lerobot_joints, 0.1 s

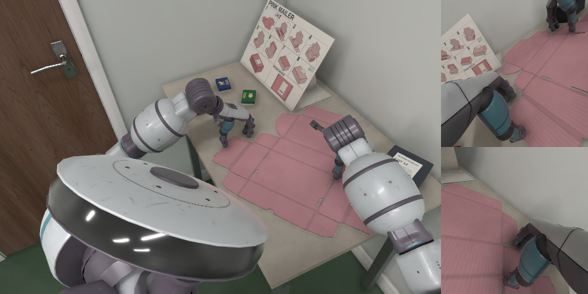R joints 106 14 -71 95 37 -95 72, 795 130 22, -5 1 -100, 100 -4 -5, 76, tips 21 10 154, 30 106 155, 6 106 154. L joints 35 54 18 126 54 -89 17, 598 464 22, -4 1 -100, -100 4 4, 76, tips 22 -10 153, 30 -107 155, 6 -106 154. Torso joints 276. Base. Camera 123 -230 864, 35 60 -72, 82 -57 -7
{"right_j1.pos": 105.8, "right_j2.pos": 14.1, "right_j3.pos": -71.0, "right_j4.pos": 95.0, "right_j5.pos": 37.4, "right_j6.pos": -95.0, "right_j7.pos": 71.8, "right_grip.pos": 64, "right_thumb_x.pos": 21.1, "right_thumb_y.pos": 9.9, "right_thumb_z.pos": 153.7, "right_index_x.pos": 29.8, "right_index_y.pos": 106.4, "right_index_z.pos": 154.9, "right_middle_x.pos": 5.8, "right_middle_y.pos": 106.2, "right_middle_z.pos": 154.3, "left_j1.pos": 34.7, "left_j2.pos": 54.0, "left_j3.pos": 17.8, "left_j4.pos": 125.8, "left_j5.pos": 54.3, "left_j6.pos": -88.9, "left_j7.pos": 17.0, "left_grip.pos": 64, "left_thumb_x.pos": 21.5, "left_thumb_y.pos": -10.2, "left_thumb_z.pos": 153.2, "left_index_x.pos": 29.5, "left_index_y.pos": -107.2, "left_index_z.pos": 154.8, "left_middle_x.pos": 5.7, "left_middle_y.pos": -106.3, "left_middle_z.pos": 154.5, "t1.pos": 276.2, "forward.pos": 0.0, "left.pos": 0.0, "turn_left.pos": 0.0}

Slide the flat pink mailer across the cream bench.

{"right_j1.pos": 105.3, "right_j2.pos": 15.5, "right_j3.pos": -71.5, "right_j4.pos": 97.8, "right_j5.pos": 37.9, "right_j6.pos": -96.0, "right_j7.pos": 73.0, "right_grip.pos": 64, "right_thumb_x.pos": 21.0, "right_thumb_y.pos": 9.6, "right_thumb_z.pos": 153.7, "right_index_x.pos": 29.7, "right_index_y.pos": 105.6, "right_index_z.pos": 155.0, "right_middle_x.pos": 5.8, "right_middle_y.pos": 106.0, "right_middle_z.pos": 154.5, "left_j1.pos": 32.9, "left_j2.pos": 53.9, "left_j3.pos": 19.2, "left_j4.pos": 127.2, "left_j5.pos": 55.0, "left_j6.pos": -89.0, "left_j7.pos": 16.0, "left_grip.pos": 63, "left_thumb_x.pos": 21.7, "left_thumb_y.pos": -9.8, "left_thumb_z.pos": 153.2, "left_index_x.pos": 29.7, "left_index_y.pos": -105.4, "left_index_z.pos": 154.9, "left_middle_x.pos": 4.9, "left_middle_y.pos": -106.1, "left_middle_z.pos": 154.5, "t1.pos": 276.0, "forward.pos": -0.1, "left.pos": 0.0, "turn_left.pos": 0.0}
